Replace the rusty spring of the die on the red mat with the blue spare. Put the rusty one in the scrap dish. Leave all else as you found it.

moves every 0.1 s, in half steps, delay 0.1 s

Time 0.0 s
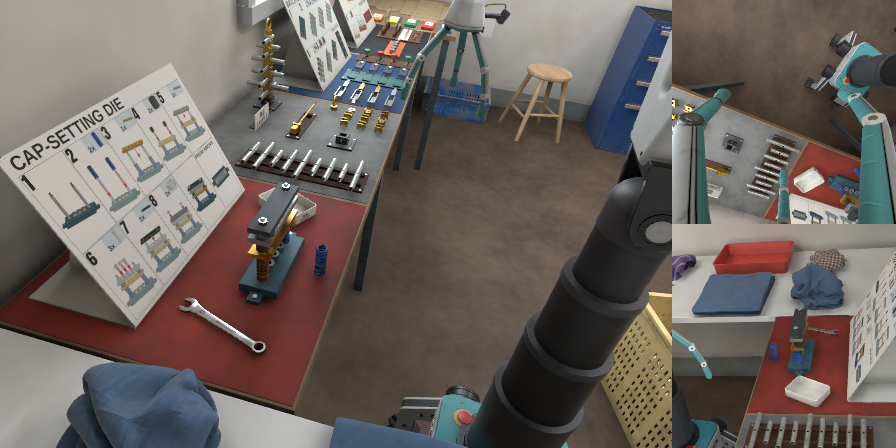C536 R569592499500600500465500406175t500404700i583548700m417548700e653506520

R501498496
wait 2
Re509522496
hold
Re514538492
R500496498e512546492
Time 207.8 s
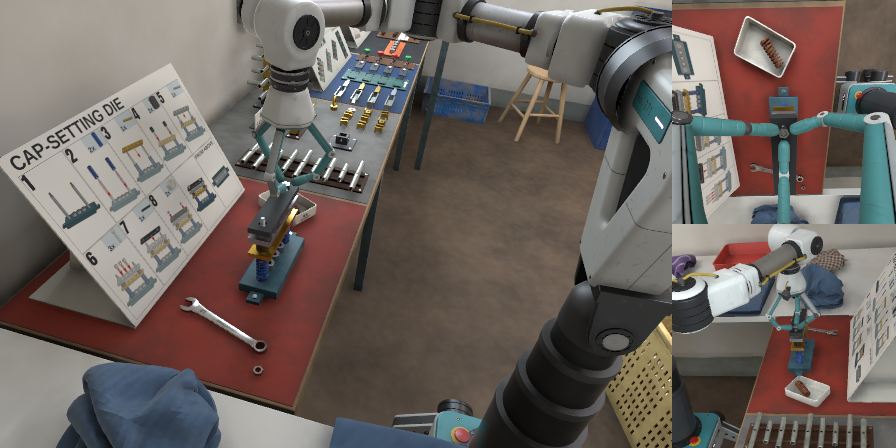C536 R488617426500600500584500446019t500485666i514508667m486508667e548547491

R500496498500350500500t500499501
R503498496500350500500
R502498498500348500500
R502498498500348500500
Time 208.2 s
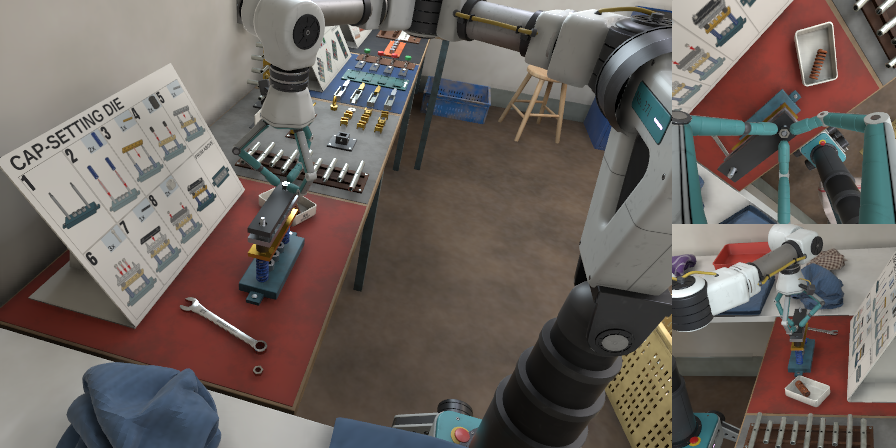C536 R488617426500600500596500529020t500484667i514508667m485508667e548546491

R502498498500348500500
R501498496500350502500e504496503
R501498496500350502500
R500498498500350500500
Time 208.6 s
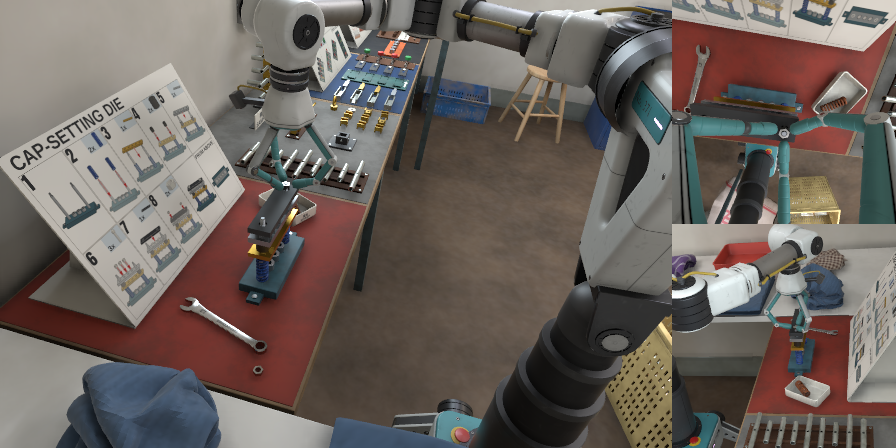C536 R488617426500600500540500592020t500484667i514508667m485508667e548546491

R502498498500350500500
R502498498500350500500
R502498498500350500500
R502498498500348500500
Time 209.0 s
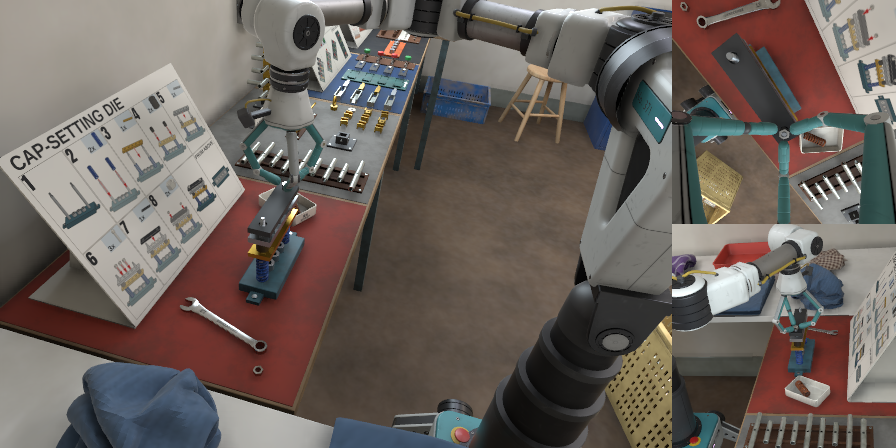C536 R488617426500600500456500590020t500484667i514508667m485508667e548546491

R500498498500348500500
R501498496500350500500e502496502
R501498496500358500500
R503498496500398500500
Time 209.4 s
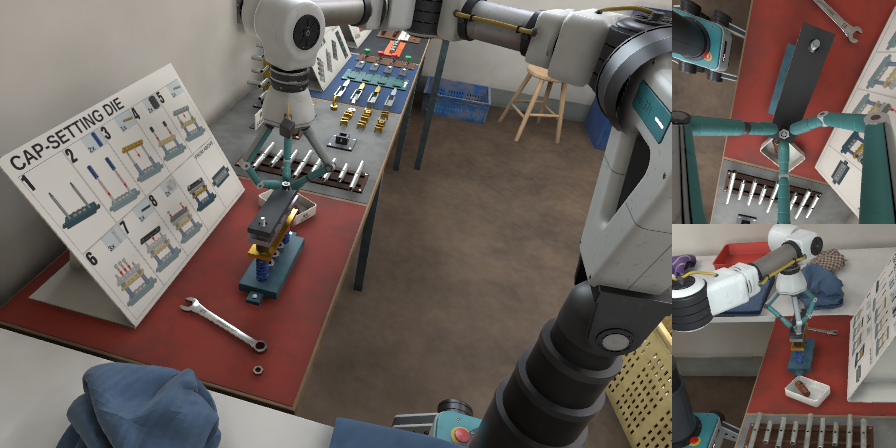C536 R488617426500600500403500525020t500484667i514508667m485508667e548545491

R502498498500444500500
hold
hold
hold
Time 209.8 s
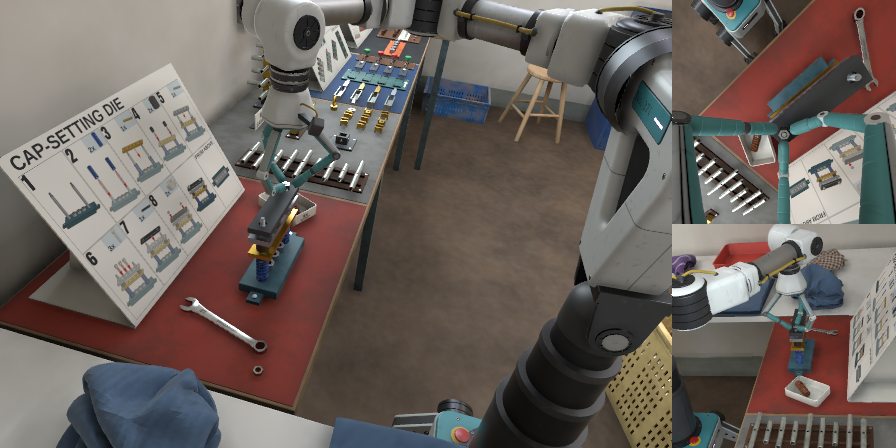C536 R488617426500600500400500490020t500484667i514508667m485508667e548545491

hold
Rt500505500i496498500m504498500
hold
Rt500505500m504498500
Rt500505500i496498500m504498500
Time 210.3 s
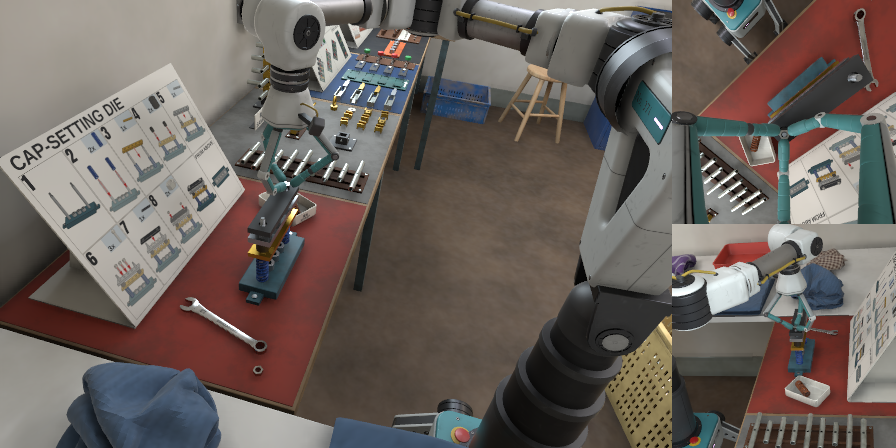C536 R488617426500600500400500490010t500489667i510506667m489506667e548545491

Rt500505500m504498500
Rt500501499i499500499m501499499
Rt500502497i497498497m504498497
Rt500503497i496497497m505497496
R501500496500526500500
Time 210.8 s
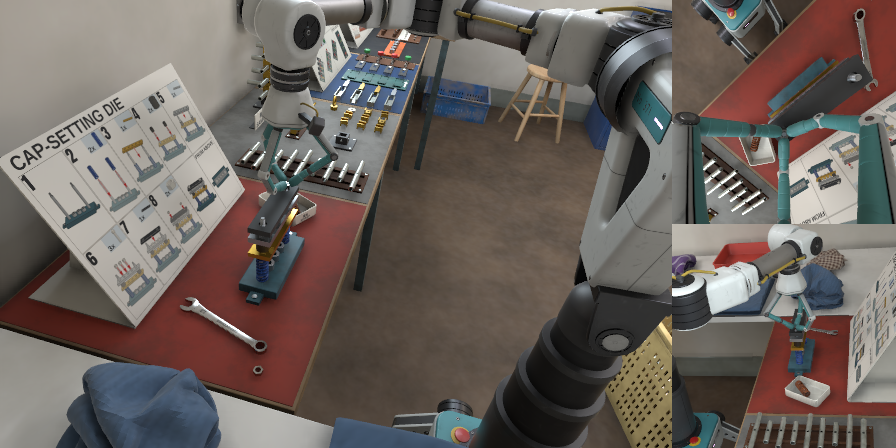C536 R488617426500600500400500490007t500492666i510505666m491506667e548545491

R501500496500572500500m504498498
R501500496500614500500m505497498
R500500498502640500500t500503499i495497497m506497497
R502500498502650500500i494497497e500500500
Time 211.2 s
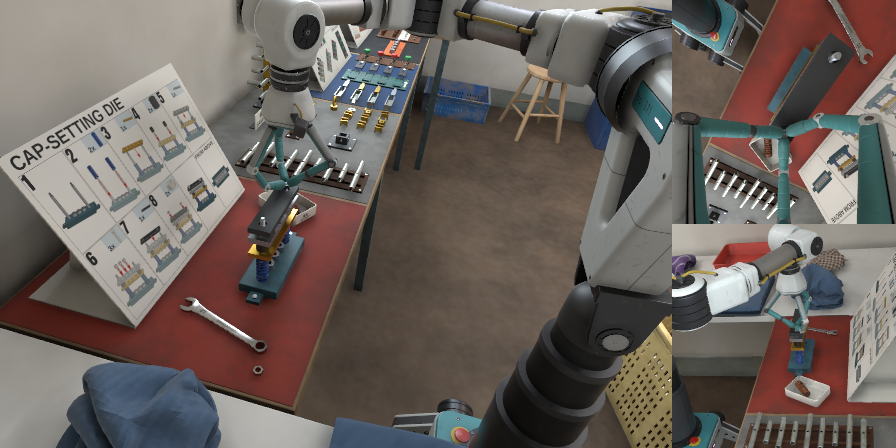C536 R488617426500600500409500541007t500492665i509505666m490505667e548546491

R502500498500652500500t500504498m507496496
R502500498500652500500
R502500498500652500500
R502500498500652500500
